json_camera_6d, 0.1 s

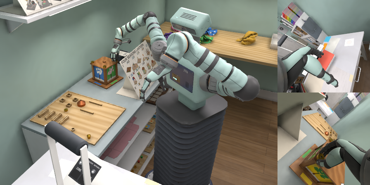R -173 -247 1938, 0 83 55, -52 47 -71, 17, tips 13 25 104, 20 53 105, 5 54 105. L 54 2 947, 0 83 55, 83 -30 46, 81, tips 13 10 103, 18 -89 104, 3 -90 105. Base. Camera 1036, 0 -83 -55
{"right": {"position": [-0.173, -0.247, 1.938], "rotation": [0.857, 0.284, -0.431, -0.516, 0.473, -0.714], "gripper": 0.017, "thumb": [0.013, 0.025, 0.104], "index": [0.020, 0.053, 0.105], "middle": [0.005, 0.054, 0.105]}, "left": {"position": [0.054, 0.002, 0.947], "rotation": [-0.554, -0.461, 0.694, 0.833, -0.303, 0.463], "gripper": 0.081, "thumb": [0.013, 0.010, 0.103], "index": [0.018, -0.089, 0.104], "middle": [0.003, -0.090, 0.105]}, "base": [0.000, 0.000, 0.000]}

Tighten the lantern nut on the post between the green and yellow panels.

{"right": {"position": [-0.173, -0.247, 1.938], "rotation": [0.777, 0.346, -0.527, -0.630, 0.429, -0.647], "gripper": 0.002, "thumb": [0.014, 0.040, 0.099], "index": [0.019, 0.045, 0.102], "middle": [0.005, 0.045, 0.102]}, "left": {"position": [0.053, 0.002, 0.947], "rotation": [-0.554, -0.461, 0.693, 0.833, -0.302, 0.464], "gripper": 0.081, "thumb": [0.013, 0.010, 0.103], "index": [0.018, -0.089, 0.104], "middle": [0.003, -0.090, 0.105]}, "base": [0.000, 0.000, 0.000]}
